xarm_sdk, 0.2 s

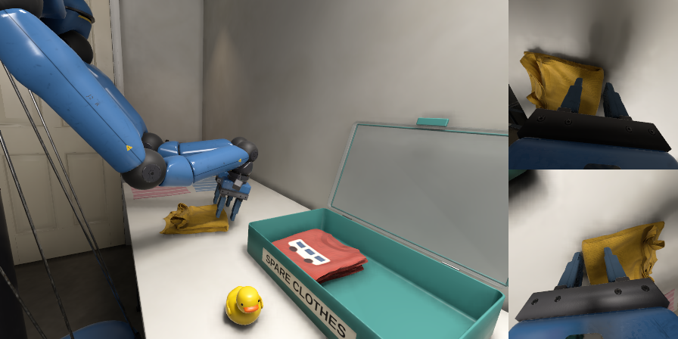R 517 -33 835, -27 5 -96, -95 17 27, 40. L 540 91 835, -27 5 -96, 95 -17 -27, 40. Base. Camera 280 -750 1169, 41 88 -22, 91 -41 6
right.set_servo_cartesian([516.9, -33.5, 835.4, 164.2, 0.1, -100.4])
right.set_gripper_position(366)
left.set_servo_cartesian([540.3, 90.6, 835.1, -164.2, -0.1, 79.5])
left.set_gripper_position(362)
base.move(0.0, 0.0, 0.0)

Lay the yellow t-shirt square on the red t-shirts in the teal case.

right.set_servo_cartesian([517.2, -33.5, 833.0, 163.4, 0.0, -100.4])
left.set_servo_cartesian([540.7, 91.1, 832.7, -163.4, 0.0, 79.5])
base.move(0.2, 0.0, 0.0)
